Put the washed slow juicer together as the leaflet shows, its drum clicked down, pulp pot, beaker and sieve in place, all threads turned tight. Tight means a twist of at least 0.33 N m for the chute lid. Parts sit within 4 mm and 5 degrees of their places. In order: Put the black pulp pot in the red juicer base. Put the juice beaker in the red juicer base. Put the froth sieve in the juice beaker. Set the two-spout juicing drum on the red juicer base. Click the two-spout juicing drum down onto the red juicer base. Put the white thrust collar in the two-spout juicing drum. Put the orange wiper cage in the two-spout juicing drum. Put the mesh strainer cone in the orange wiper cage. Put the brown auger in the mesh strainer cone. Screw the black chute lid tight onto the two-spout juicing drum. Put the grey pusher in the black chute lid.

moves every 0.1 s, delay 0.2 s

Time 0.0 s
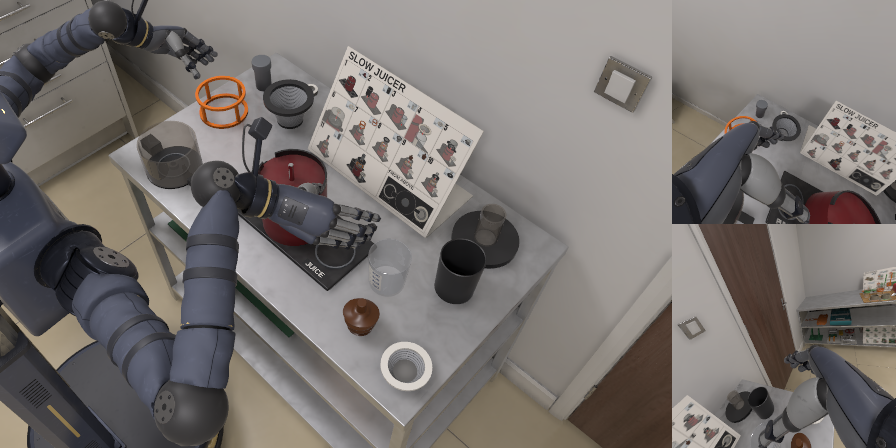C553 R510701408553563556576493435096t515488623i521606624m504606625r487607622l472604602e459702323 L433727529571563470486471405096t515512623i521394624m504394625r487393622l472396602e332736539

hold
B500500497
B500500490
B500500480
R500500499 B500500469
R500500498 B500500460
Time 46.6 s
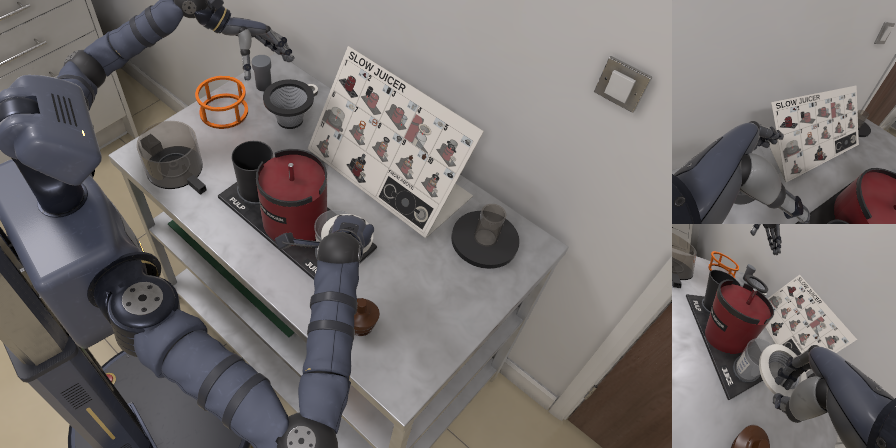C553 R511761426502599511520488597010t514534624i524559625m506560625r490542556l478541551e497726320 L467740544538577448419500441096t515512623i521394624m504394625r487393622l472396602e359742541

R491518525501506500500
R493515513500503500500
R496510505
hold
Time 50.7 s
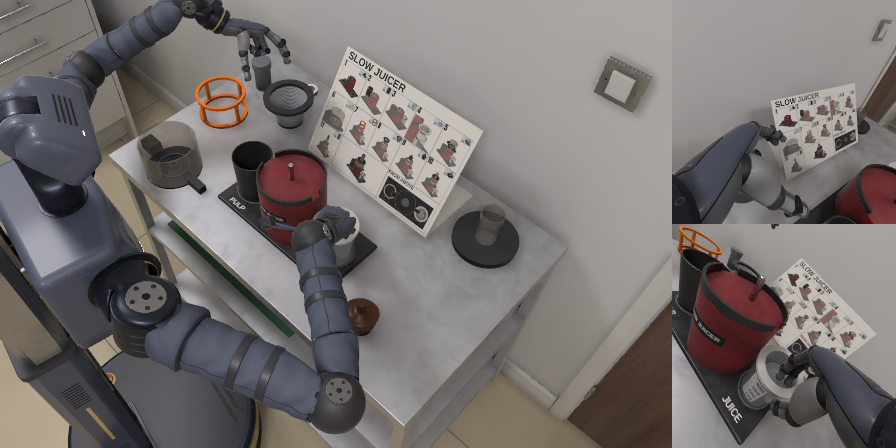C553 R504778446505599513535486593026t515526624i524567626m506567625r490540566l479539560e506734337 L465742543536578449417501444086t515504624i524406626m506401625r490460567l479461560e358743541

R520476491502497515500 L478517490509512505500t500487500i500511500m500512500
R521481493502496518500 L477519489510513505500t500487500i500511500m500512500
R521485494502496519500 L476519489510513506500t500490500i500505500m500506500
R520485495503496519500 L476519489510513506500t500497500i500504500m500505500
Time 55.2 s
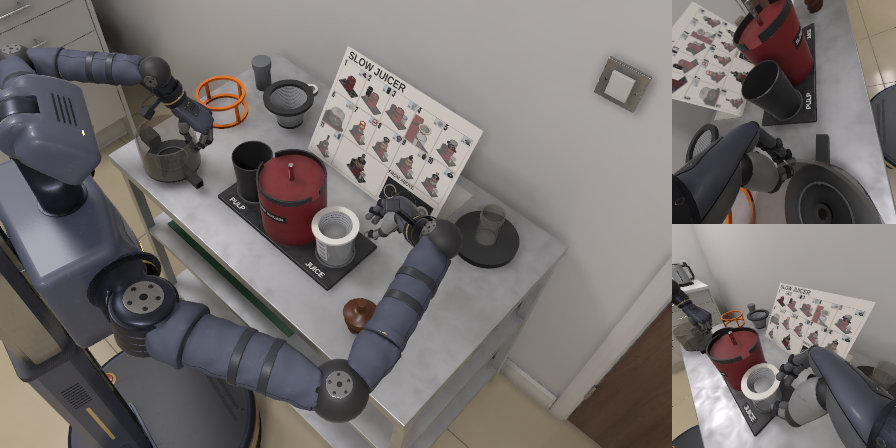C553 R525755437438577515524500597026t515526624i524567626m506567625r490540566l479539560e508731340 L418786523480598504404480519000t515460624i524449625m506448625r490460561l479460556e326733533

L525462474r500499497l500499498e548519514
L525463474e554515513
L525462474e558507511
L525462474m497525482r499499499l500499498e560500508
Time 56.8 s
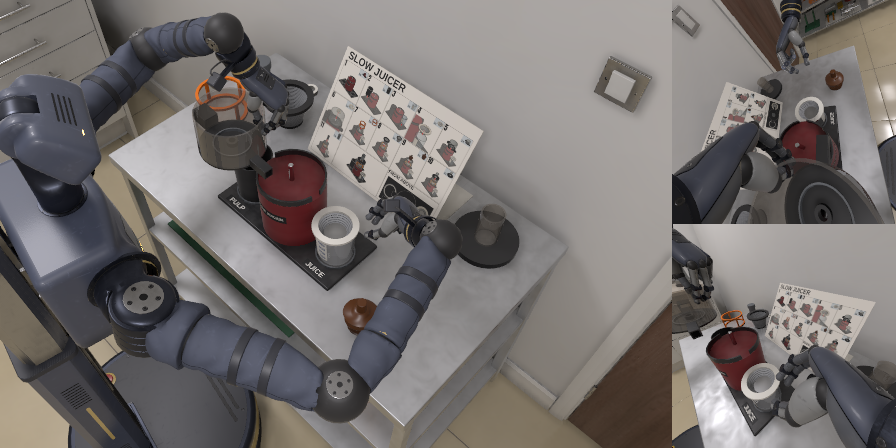C553 R525755437438577515524500597026t515526624i524567626m506567625r490540566l479539560e508731340 L471733485479598504404479519000t515460624i524449625m506448625r490457556l478458551e405721532

L546500491m497526481
L540501492
L527507495
L513512498
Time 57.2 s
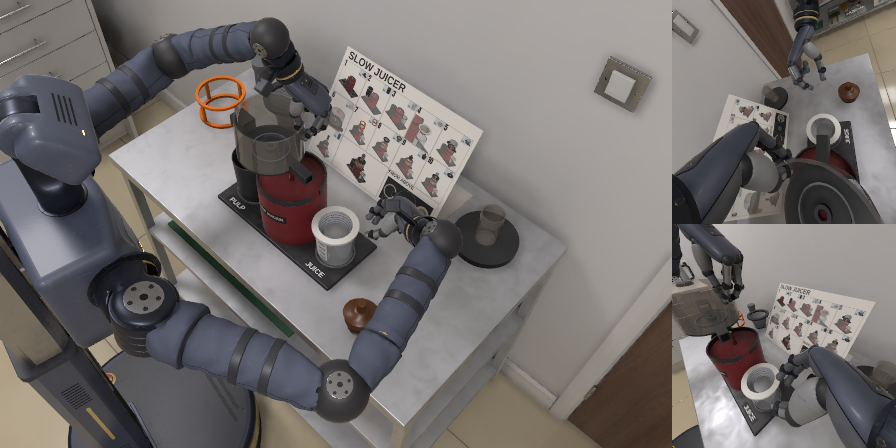C553 R525755437438577515524500597026t515526624i524567626m506567625r490540566l479539560e508731340 L493732480479598504404479519000t515460624i524449625m506448625r490457556l478458551e420717521

L504509501
hold
hold
hold
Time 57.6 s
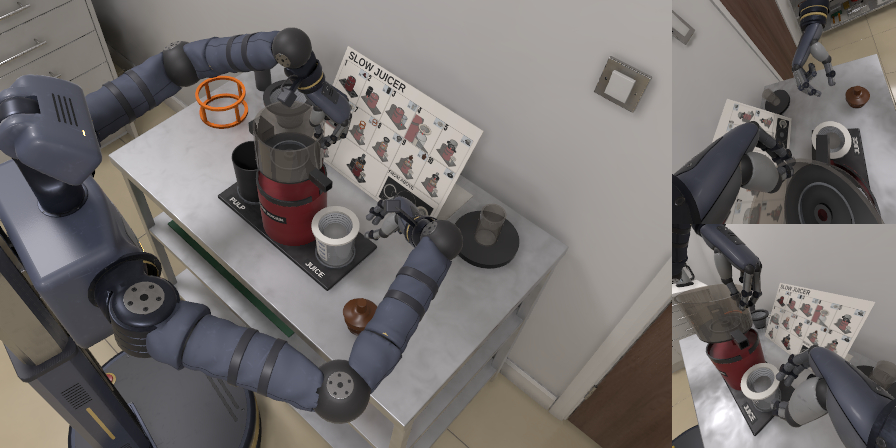C553 R525755437438577515524500597026t515526624i524567626m506567625r490540566l479539560e508731340 L500736479480598504404479519000t515460624i524449625m506448625r490457556l478458551e424718517

hold
hold
hold
L498499500
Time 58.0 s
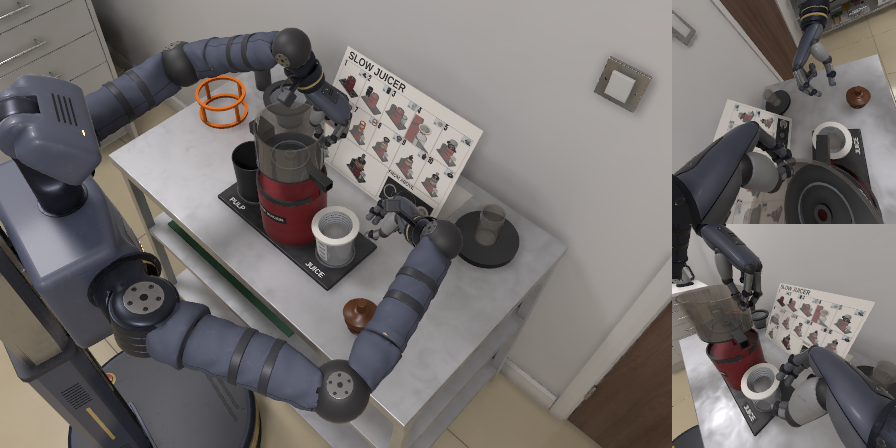C553 R525755437438577515524500597026t515526624i524567626m506567625r490540566l479539560e508731340 L501736479480598504404480519000t515460624i524449625m506448625r490457556l478458551e424718517

L499499500500500502500
hold
hold
Lt510453467i492525486m497527480
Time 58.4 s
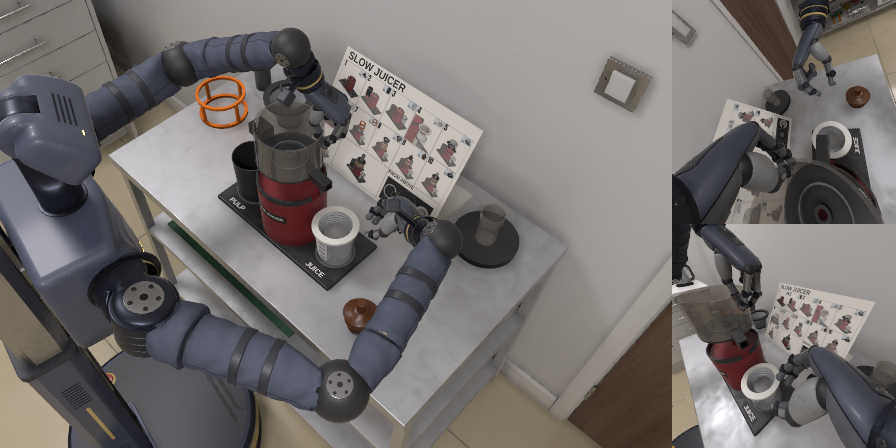C553 R525755437438577515524500597026t515526624i524567626m506567625r490540566l479539560e508731340 L500736479480598504404480519000t515460624i524449625m506448625r490457556l478458551e424718517

L499501499501499499500
L498506499500497497500
L498510500500496497500
L498511500
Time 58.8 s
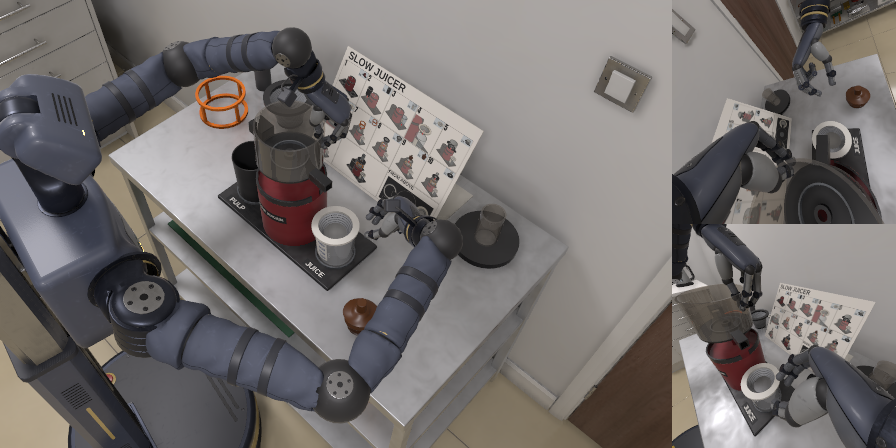C553 R525755437438577515524500597026t515526624i524567626m506567625r490540566l479539560e508731340 L500736479480598504404479518000t515460624i524449625m506448625r490457556l478458551e424719517

L499512499
L500516499
L500520500
L499521501
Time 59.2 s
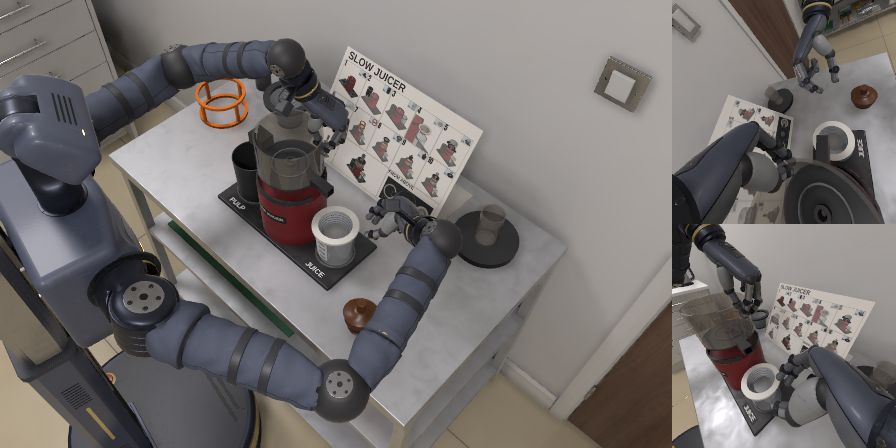C553 R525755437438577515524500597026t515526624i524567626m506567625r490540566l479539560e508731340 L500742479484599503403483515000t515460624i524449625m506448625r490457556l478458551e422723519

L499518500
L499513499
L500507499
hold
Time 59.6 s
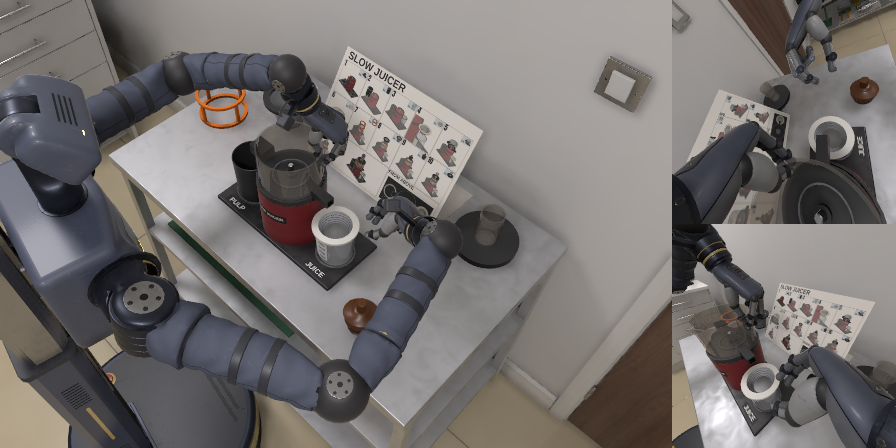C553 R525755437438577515524500597026t515526624i524567626m506567625r490540566l479539560e508731340 L500751479483599503403483515000t515460624i524449625m506448625r490457556l478458551e421728521

hold
hold
L499502500500500500500t507462478i494519490m498521485
Lt502486495i498507498m499508496
Lt500501500i500499500m500499500
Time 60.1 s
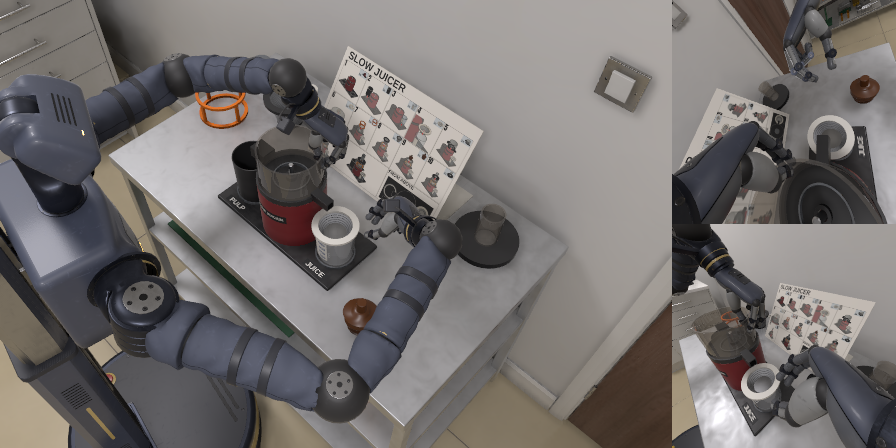C553 R525755437438577515524500597026t515526624i524567626m506567625r490540566l479539560e508731340 L500752479484599503402483515000t515460624i524450625m506448625r490457556l478458551e421729521

Lt500502500i501498500m500498500
L499502500t500503499i500496500m500496500
Lt501503499i500495499m500495500
Lt501510499i502485498m500488500r500502504l500501504
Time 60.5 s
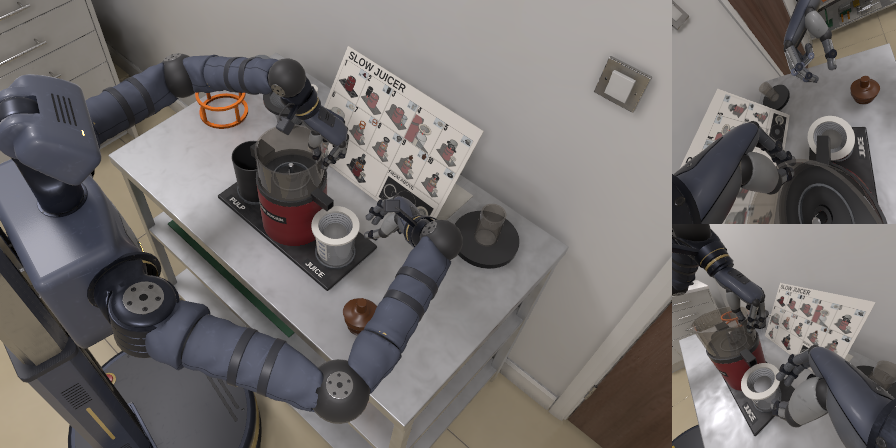C553 R525755437438577515524500597026t515526624i524567626m506567625r490540566l479539560e508731340 L500752479484599503402484515000t514463624i524449626m506447625r490457556l478458551e420729521

Lt501511500i500480497m500488500r500501504l500501503
Lt500508501i499485499r500502507l501502506
Li499495501r500501504l500500503
L500493500r500500504l500500503e501492500
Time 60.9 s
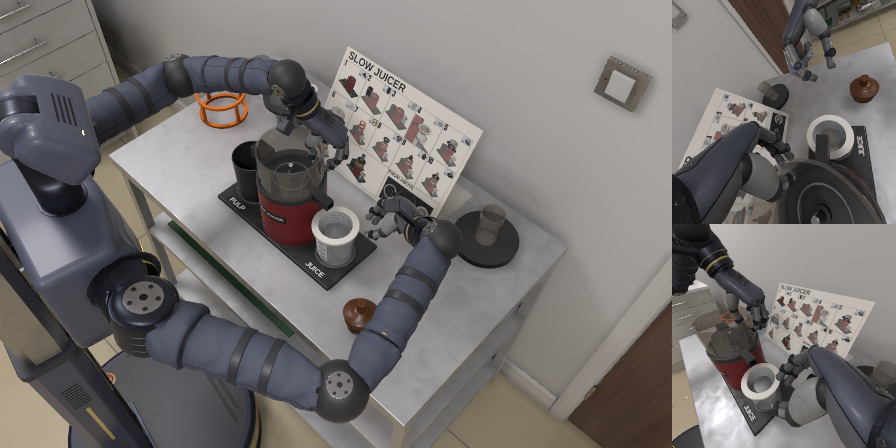C553 R525755437438577515524500597026t515526624i524567626m506567625r490540566l479539560e508731340 L500753479484599503402483515020t515471623i525437624m506436625r490458559l478459553e420729521

L500483500i500503501r500500502l500500502
L495474501500500499500r500500502
L487470503499500496500r500500502
L475479506498500493500r500500502l500500501
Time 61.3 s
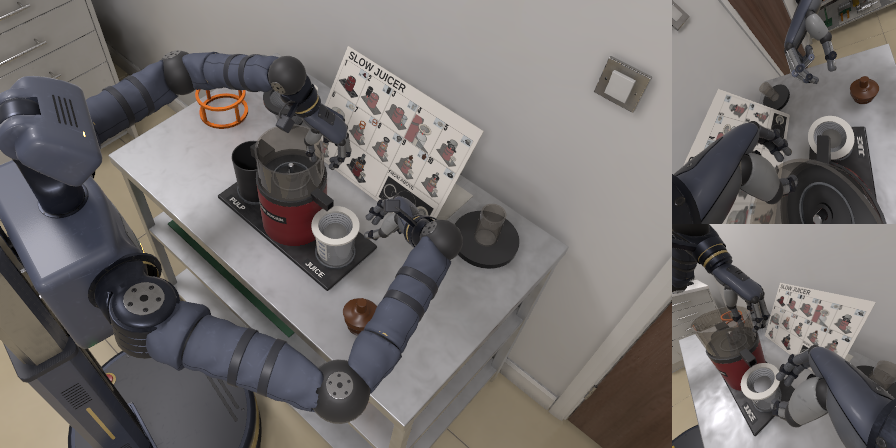C553 R525755437438577515524500597026t515526624i524567626m506567625r490540566l479539560e508731340 L500751479484599503402483515028t515474624i524431625m506432625r490459563l478460557e421727521

L463497508498500490500r500501501
L463516508498500490500
L473531506499500494500l501501501
L485540503499500498500
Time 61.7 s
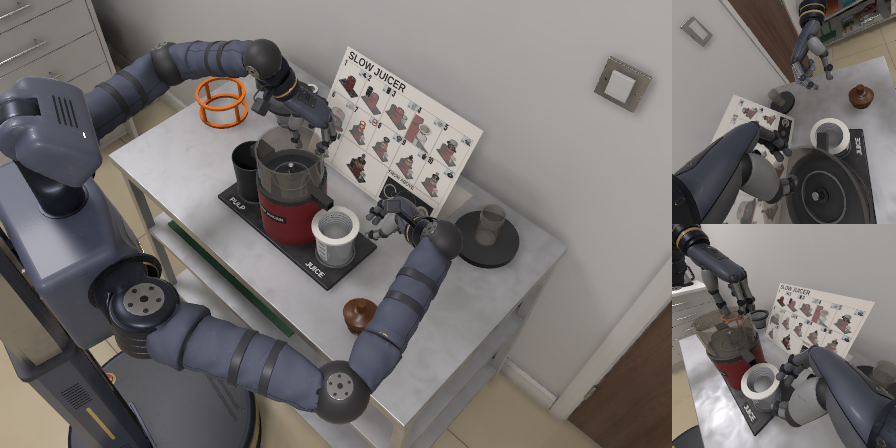C553 R525755437438577516524500597026t515526624i524567626m506567625r490540566l479539560e508731340 L490742480494600501401494515027t515474624i524433625m506432625r490459566l478460559e412727528

L492543501
L496539500500500500500
L497530500
L498522500e493508501
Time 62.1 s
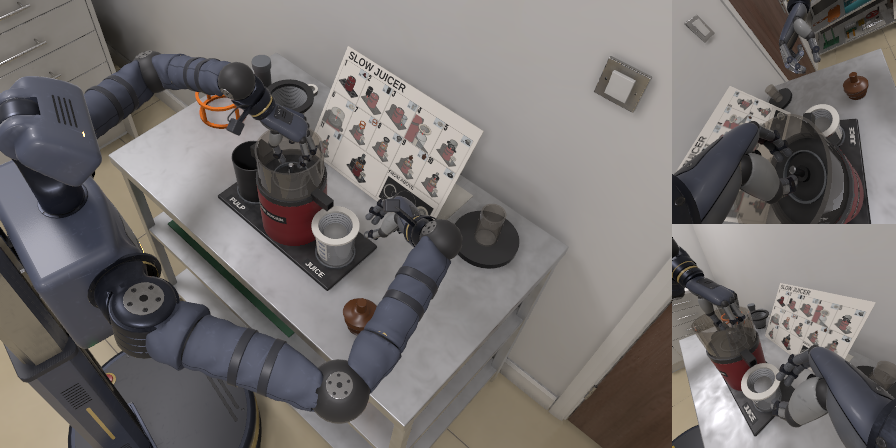C553 R525755437438577515524500597026t515526624i524567626m506567625r490540566l479539560e508731341 L482757482500600500401500515027t515474624i524433625m506432625r490460566l479461560e400739534

L499518500
L500515500
L500518500t500499500
L500519501
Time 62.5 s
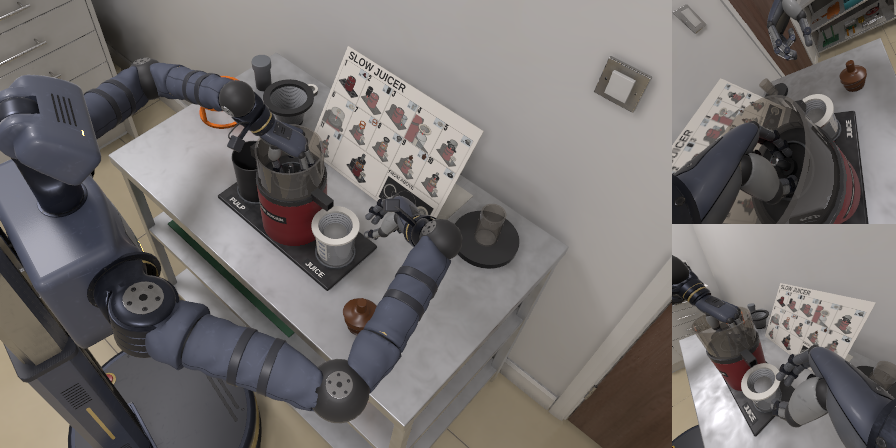C553 R525755437438577515524500597026t515526624i524567626m506567625r490540566l479539560e508731340 L482766482501600500401501515027t515475624i524433625m506432625r490460566l479461560e397743534

Lt501496500i500502500m500502500
Lt502488498i499506499m500505499r500499498l500500498
Lt503480495i499510498m500509497r500500497
Lt503478494i499511497m500508497l501500497
L500513501t503482496i499508498m500504498l501500499
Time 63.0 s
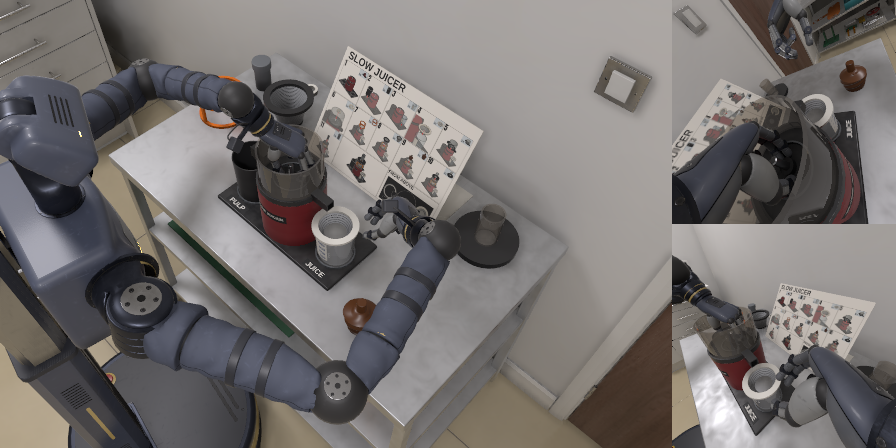C553 R524755437438577516524500597026t515526624i524567626m506567625r490540566l479539560e508731340 L481767482501600500401501515026t514474624i523433625m506434625r490460566l479461559e397743534

L501503501t502500500i500492501m500492501r500500501l501500501
L501487501t500523502i501477502m500477502r500500502l500500502
L501468501t500530501i501472501m500473501
L500454499t500526500i500480499r500500502l500500501
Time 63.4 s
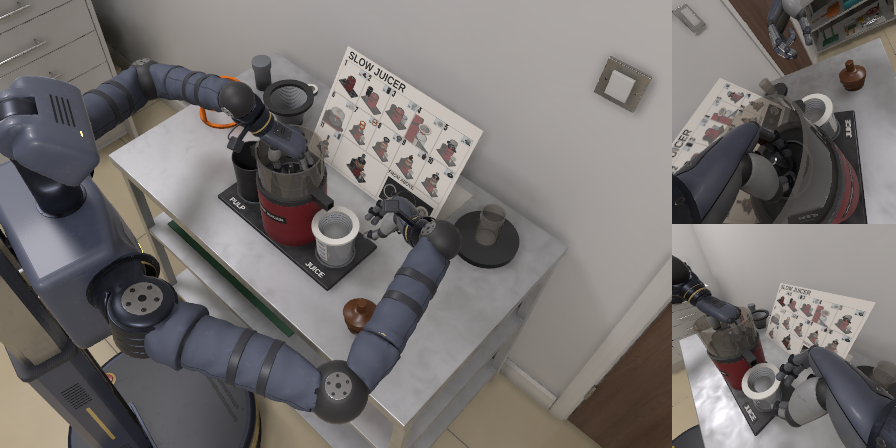C553 R525755437438577515524500597026t515526624i524567626m506567625r490540566l479539560e508731340 L481767482500600500401500515020t515469623i523435625m506434624r490460563l479461557e397743534

L499450499t500513499l500500501
L497452503500499500500t500504500
L495455510500496500500
L488467521500491500500
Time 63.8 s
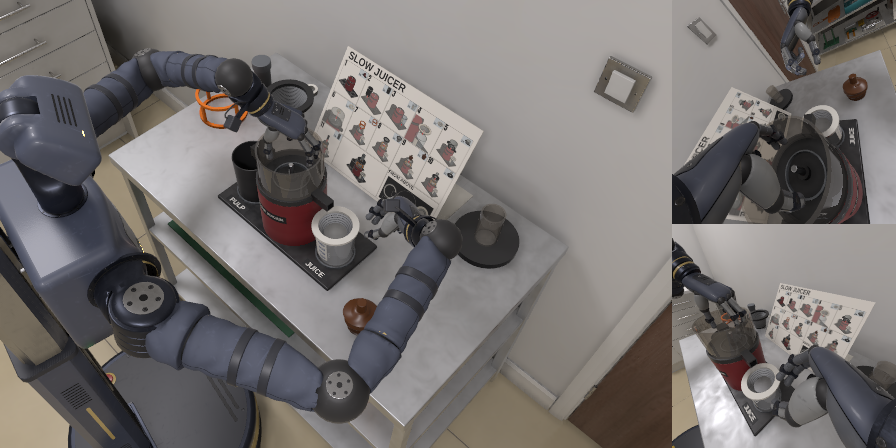C553 R525755437438577515524500597026t515526624i524567626m506567625r490540566l479539560e508731340 L481750482500600500401500515076t515499624i524408625m506408625r490460566l479461559e401734534

L480484534500486500500e475490512
L474496542500483500500e464495515
L473500545500482500500
L474503545500482500500
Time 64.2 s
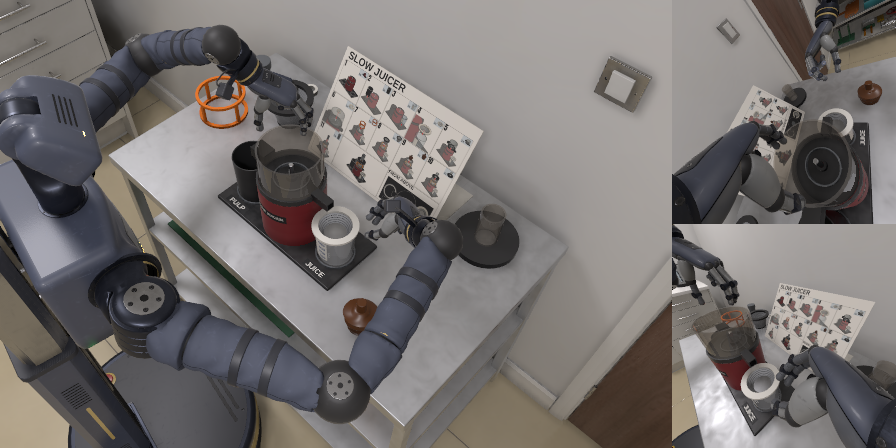C553 R525755437438577515524500597026t515526624i524567626m506567625r490540566l479539560e508731340 L478736489500600500400500505077t515500625i524408625m506407625r490460566l479461559e397727536

L475505544500481501500
L475507542500481501500
L475510542500482500500
L475513543500482500500
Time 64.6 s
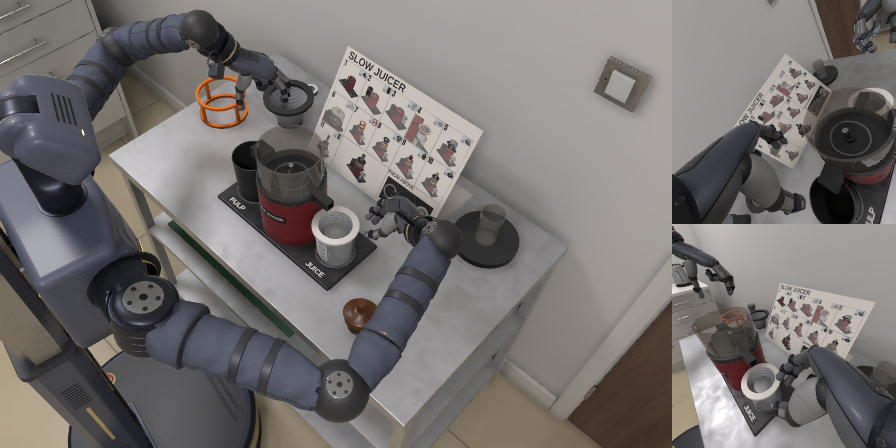C553 R525755437438577515524500597026t515526624i524567626m506567625r490540566l479539560e508731340 L465737511500600500403500474077t515499625i524408625m506407625r490460566l479461560e380727541

L475515542500482501500
L476516541501482501500
L476517541501481500500
L475518541500481500500
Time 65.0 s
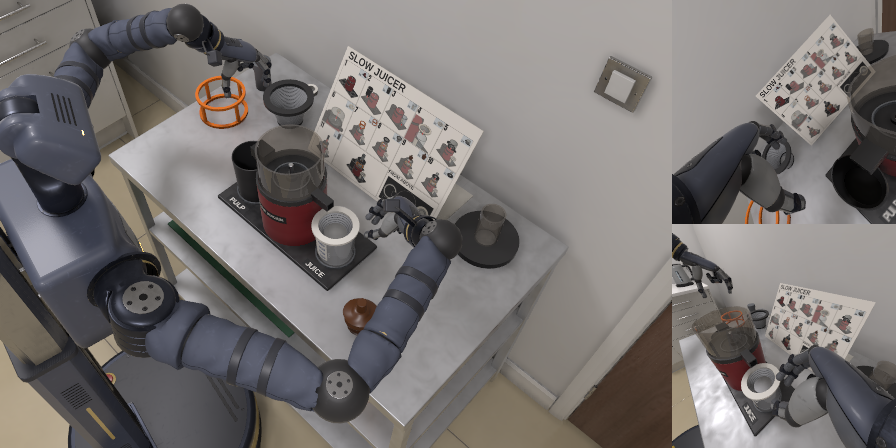C553 R525755437438577515524500597026t515526624i524567626m506567625r490540566l479539560e508731340 L454742529500600499414500449077t515499625i524408625m506407625r490460566l479461560e365729543

L475517542500482500500e472499496
L476517542501482500500
L476518541501482500500
L476518541500482500500
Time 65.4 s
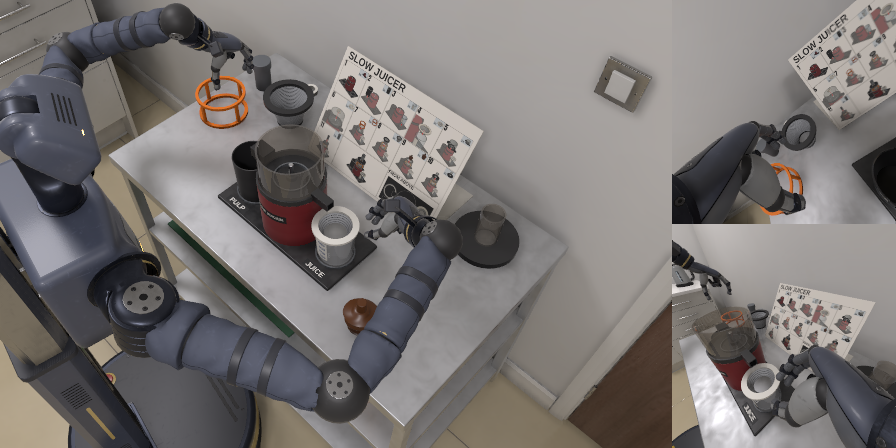C553 R525755437438577515524500597026t515526624i524567626m506567625r490540566l479539560e508730340 L443750547500600499431500427077t515499625i524408625m506407625r490460566l479461560e351731541

L476517541500482501500
L475517541501481501500
L475517541501481500500
L476517541500482500500
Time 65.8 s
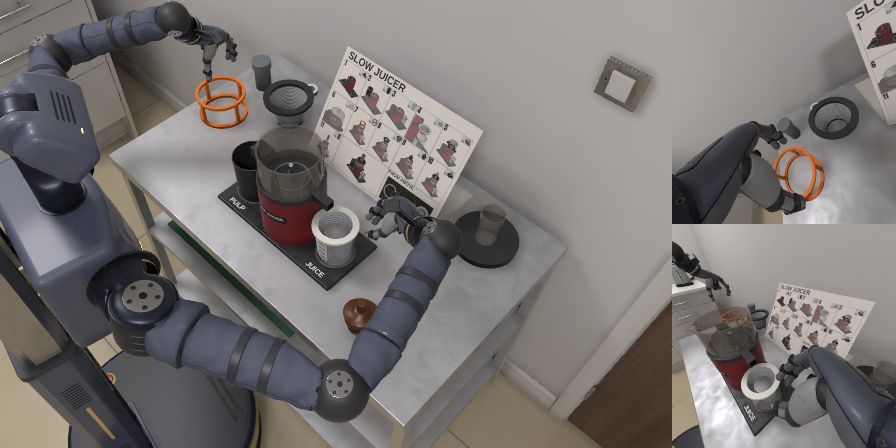C553 R525755437438577515524500597026t515526624i524567626m506567625r490540566l479539560e508730340 L433757565500600499454499411077t515499625i524408625m506407625r490460566l479461560e343731539

L476517542500482500500
L476518542501482500500
L476517541501482500500
L476517539501482500500
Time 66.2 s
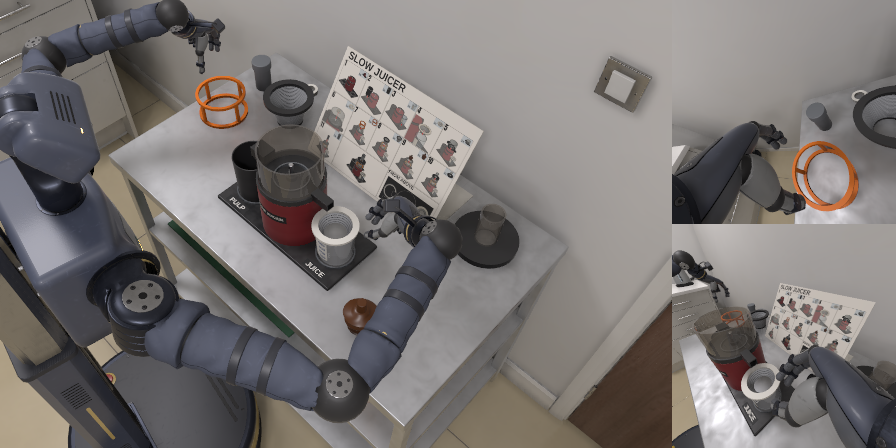C553 R525755437438577515524500597026t515526624i524567626m506567625r490540566l479539560e508730340 L423764581500600499477499403077t515499625i524408625m506407625r490460566l479461560e339732538

L478515537501483500500e505501502
L482513531500486500500
L486508524500489500500
L492505514501494501500
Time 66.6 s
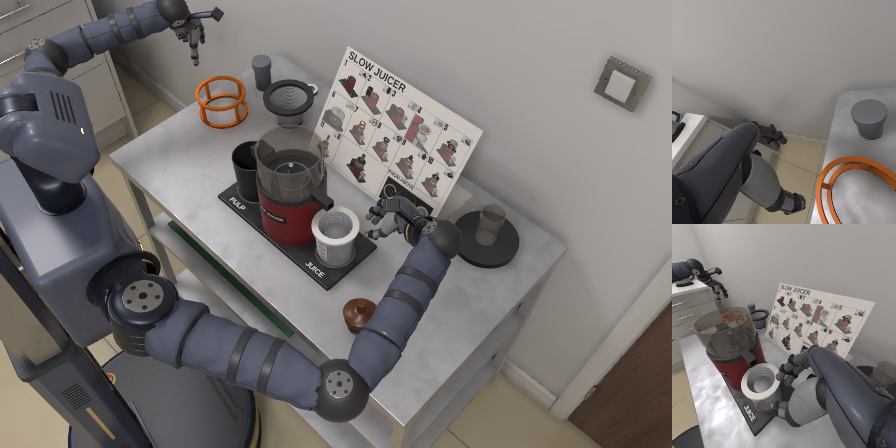C553 R525755437438577515524500597026t515526624i524567626m506567625r490540566l479539560e508731340 L411773600500600500507500400077t515499625i524408625m506407625r490460566l479461560e341733539

L497502505501498501500
hold
L500500500
hold
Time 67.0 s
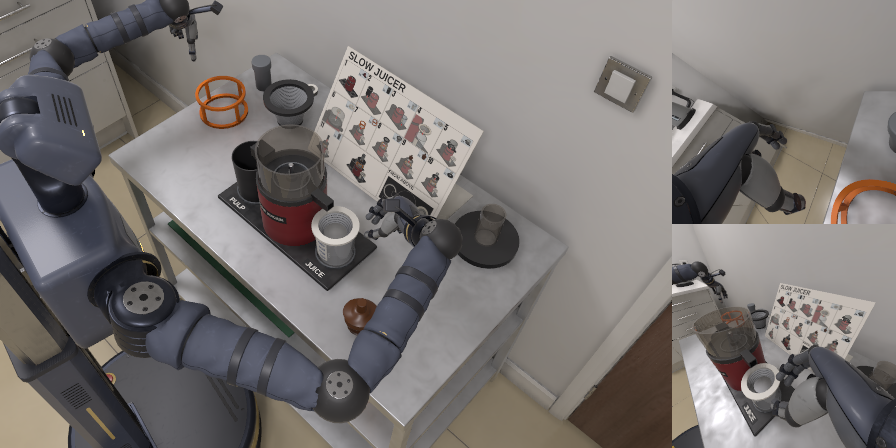C553 R525755437438577515524500597026t515526624i524567626m506567625r490540566l479539560e508731340 L407775607500600500517500401077t515499625i524408625m506407625r490460566l479461560e343734539

B500500496
B500500485
B500500469
R501500498 L502499498 B500500454
L503499498 B500500442
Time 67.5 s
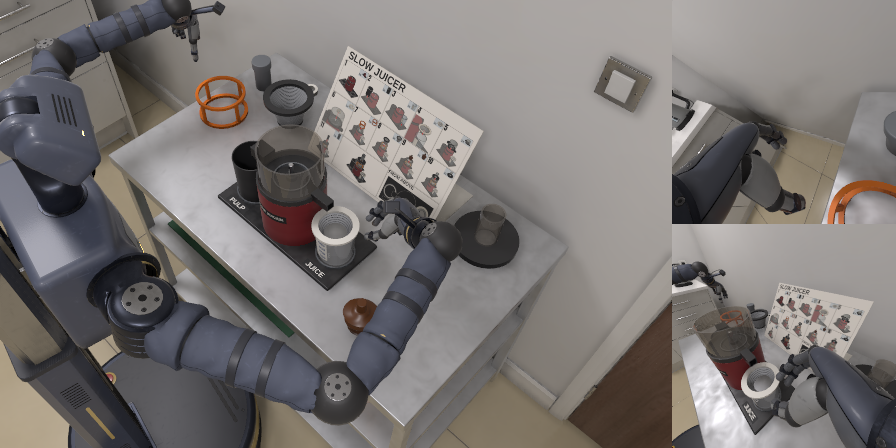C553 R525755435438577516526500597026t515526624i524567626m506567625r490540566l479539560e507731338 L410775607500600500515500401077t515499625i524408625m506407625r490460566l479461560e345734540

R501500497 B500500434
B500500430
L500499500 B500500430
B500500434
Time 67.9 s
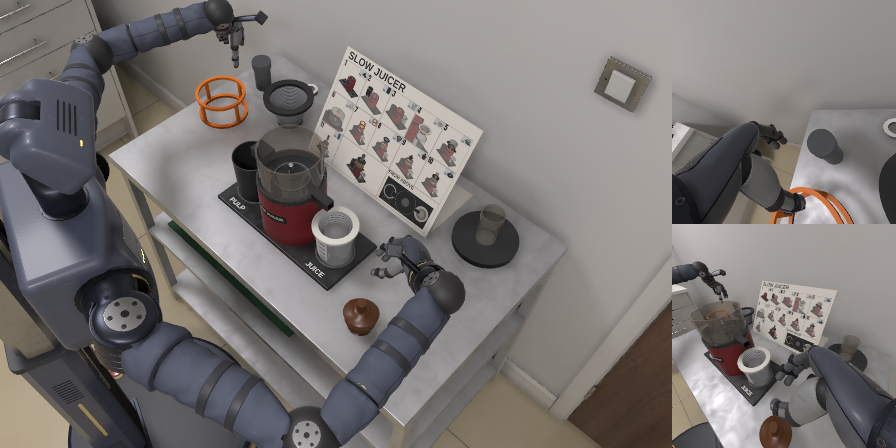C553 R529755415441577525539500592026t515526624i524567626m506567625r490540566l479539560e494731319 L439775601500600500502500400077t515499625i524408625m506407625r490460566l479461560e368734544

B500500443
L499500500 B500500455
R499500502 B500500469
L498501502 B500500484
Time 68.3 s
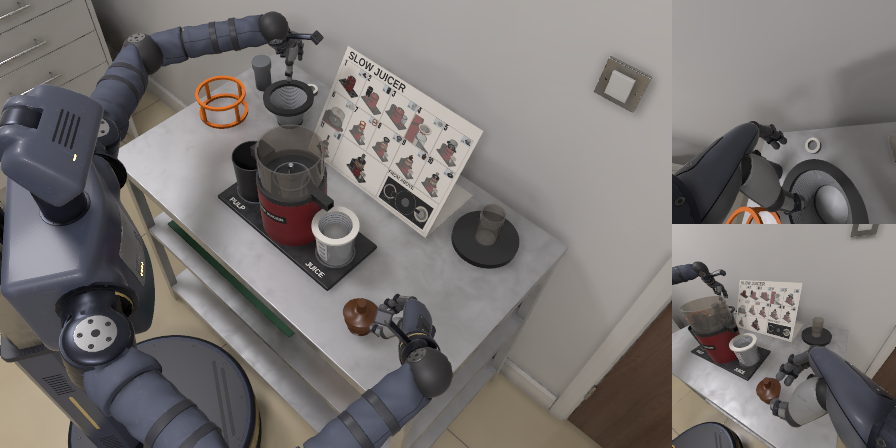C553 R528755384447577536557500582026t515526624i524567626m506567625r490540566l479539560e475731299 L478775586499600500481500402077t515499625i524408625m506407625r490460566l479461560e397734545

R500500503 L497501502
hold
hold
hold
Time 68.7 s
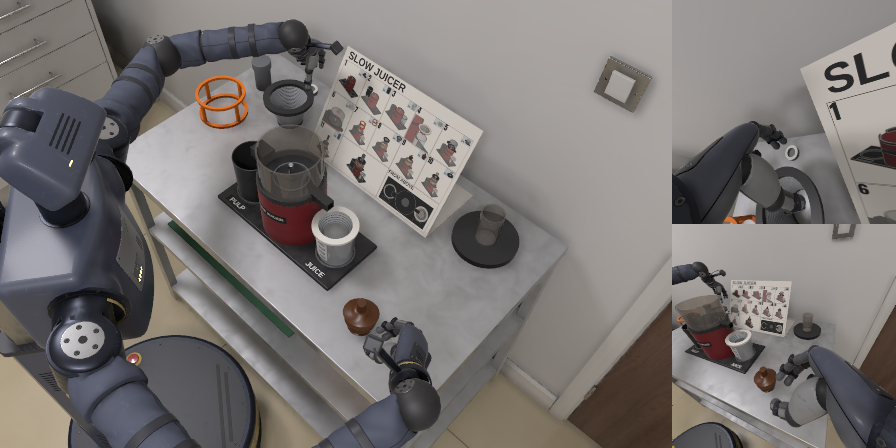C553 R525755373450577541564500577026t515526624i524567626m506567625r490540566l479539560e469731293 L492775578499600500473500404077t515499625i524408625m506407625r490460566l479461560e405734544

L498490502i500503500m500502500
L495478506500499500500t500496500i500504500
L492467510500498500500t501480500i499511501m500510499r500499498l500499498
L491459511500497500500t500498500i500502500m500502500r500499500l500499500
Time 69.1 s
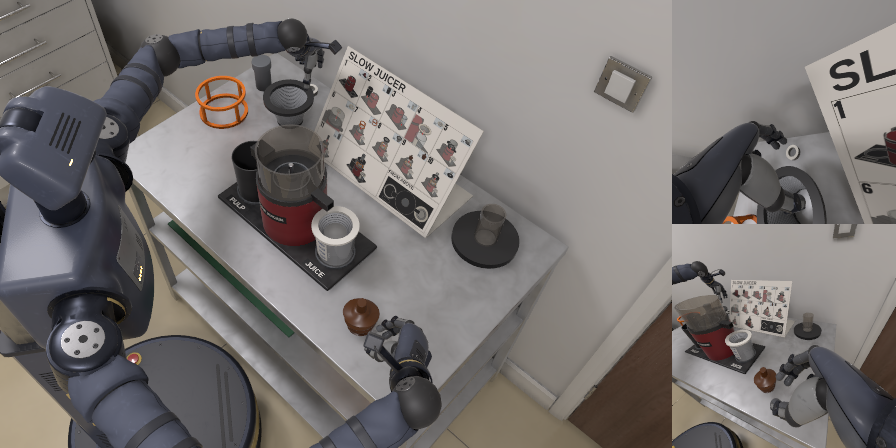C553 R526755374450577540563500577026t515526624i524567626m506567625r490540566l479539560e469731294 L491774578500600500473500404077t515499625i524408625m506407625r490460566l479461560e404733544

L490453512500497500500t500502499i500498500l500500501
L490451513500498500500r500500501
L489450514500498500500
L489450514500497500500t500501500
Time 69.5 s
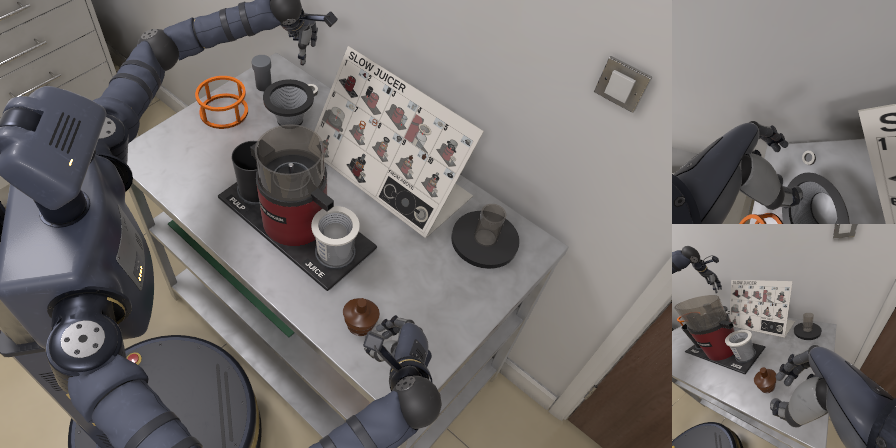C553 R526755374450577540563500577026t515526624i524567626m506567625r490540566l479539560e469731294 L487757583500600500477500403065t515493625i523413625m506412625r490459566l479460559e404730544

L489450514500497500500
L489450514501497500500e513480496
L489451515501497501500e517475495
L489454516500496501500
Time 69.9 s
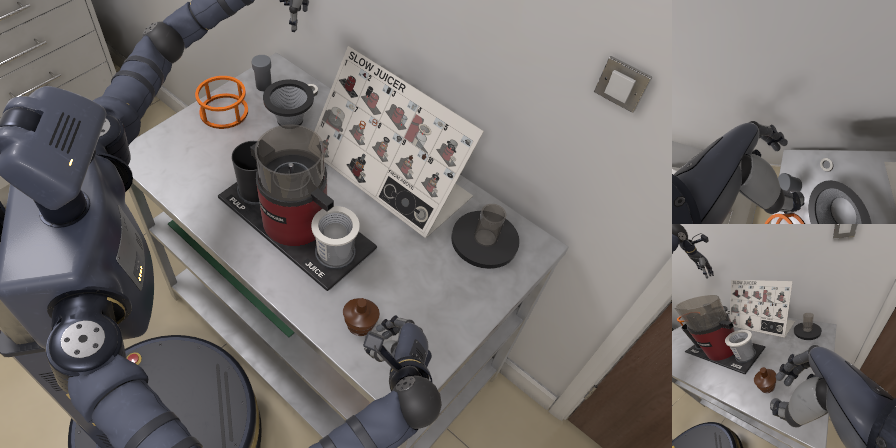C553 R526755374450577540563500577026t515526624i524567626m506567625r490540566l479539560e469731294 L482735589500600500481500402071t515496624i523411625m506411625r490459566l479461560e409724543

L491471519500494500500
L494494522501493500500
L499522517501493500500
L504543510501495500500
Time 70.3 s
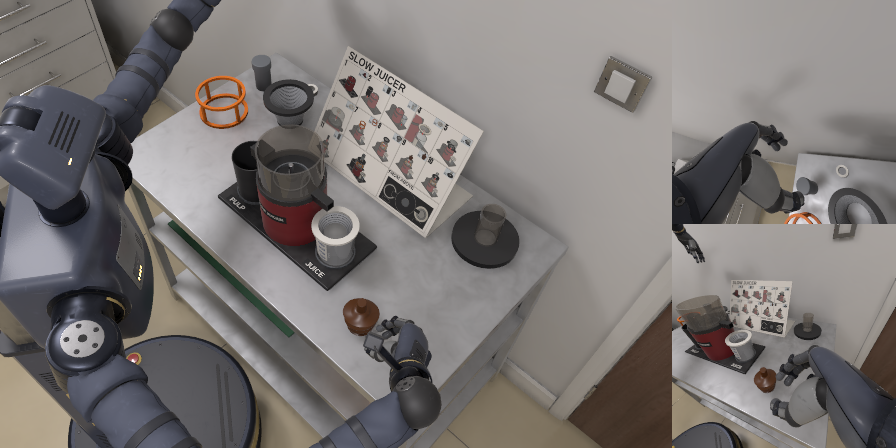C553 R526755374450577540563500577026t515526624i524567626m506567625r490540566l479539560e469731294 L477717596500600499487499401071t515496624i523411625m506411625r490459566l479461560e416714540

L506552505500496500500
L507553502500497500500
L508552501500497499500
L508552501500498499500e491516503
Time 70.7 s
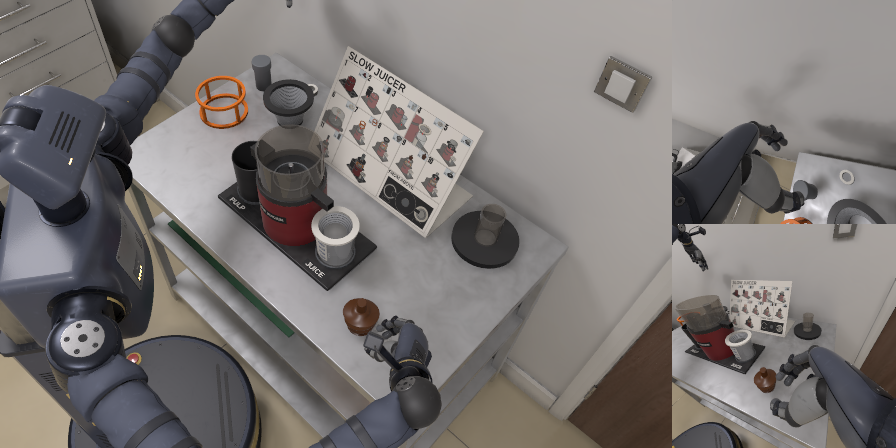C553 R526755374450577540563500577026t515526624i524567626m506567625r490540566l479539560e469731294 L479732602499600500496500400071t515496624i523411625m506411625r490459566l479461560e415720542

L507552501500498500500
L507552501500497500500
L507552501500497500500
L507552501500497500500
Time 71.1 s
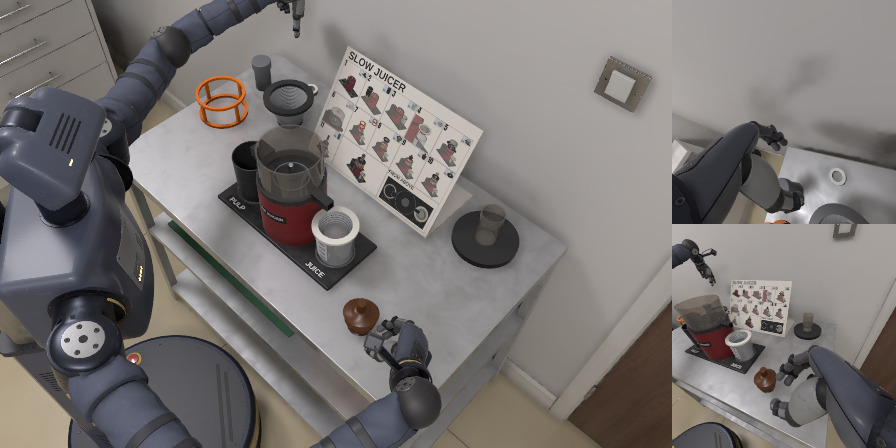C553 R526755374450577540563500577026t515526624i524567626m506567625r490540566l479539560e469731294 L482755602500600500499500400071t515496624i523411625m506411625r490459566l479461560e411728543

L507552501500497500500
L507551502500497499500
L507548502500498499500
L506543501501498500500
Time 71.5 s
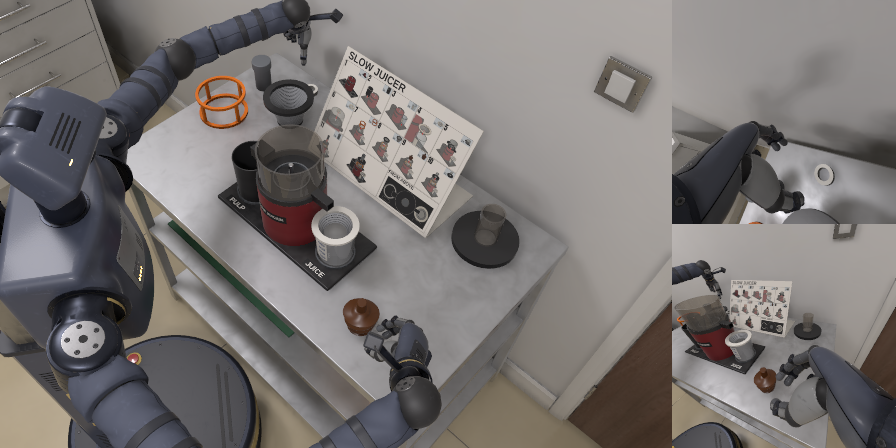C553 R526755374450577540563500577026t515526624i524567626m506567625r490540566l479539560e469731294 L485775603499600500503500400071t515496624i523411625m506411625r490459566l479461560e414736541

L505533500501498500500
L503522500
L501511501
hold
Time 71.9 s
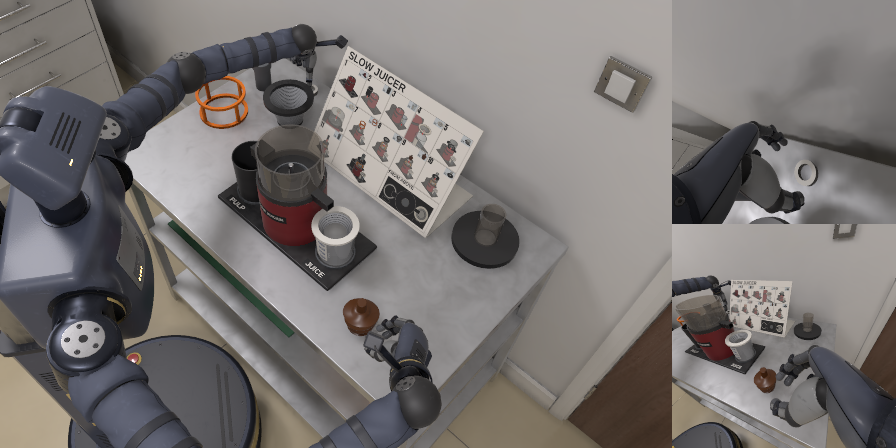C553 R526755374450577540563500577026t515526624i524567626m506567625r490540566l479539560e469731294 L488796603500600500507500400071t515496624i523411625m506411625r490459566l479461560e419743538

hold
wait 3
L501499499
hold
L501500499
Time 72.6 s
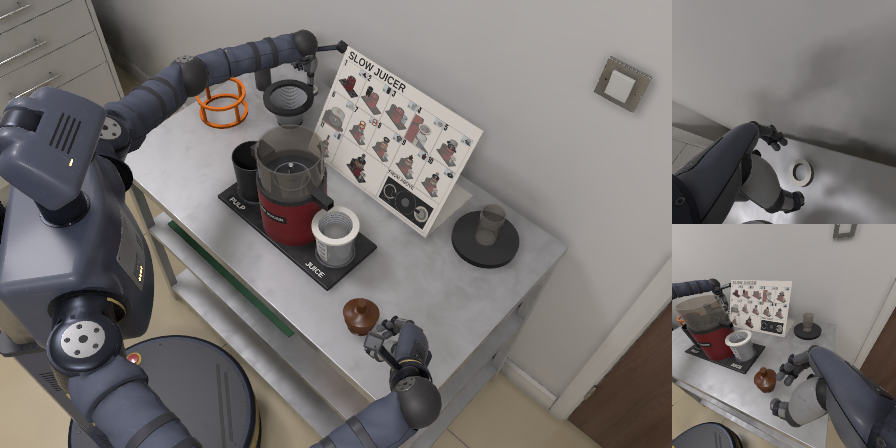C553 R526755374450577540563500577026t515526624i524567626m506567625r490540566l479539560e469731294 L488799603500600500507500400071t515496624i523411625m506411625r490459566l479461560e420744538

hold
hold
L499507499t500495500i500505500m500504500e502500501
L499515499t500494500m500505500e502502499
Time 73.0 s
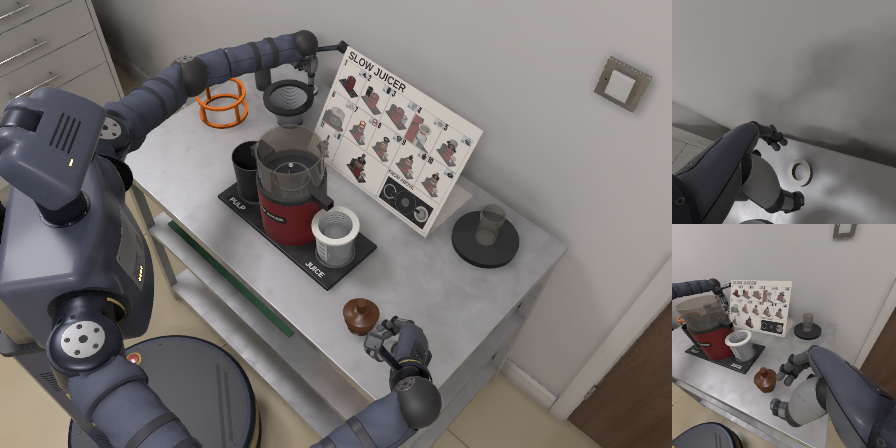C553 R526755374450577540563500577026t515526624i524567626m506567625r490540566l479539560e469731294 L489799603500600500507500400071t515496624i523411625m506411625r490459566l479461560e420744537

L500518500i500505500m500505500
L500519500t500495500i500505500m500505500
L500515499t500495500i500505500m500505500
L499510500i500505500m500505500
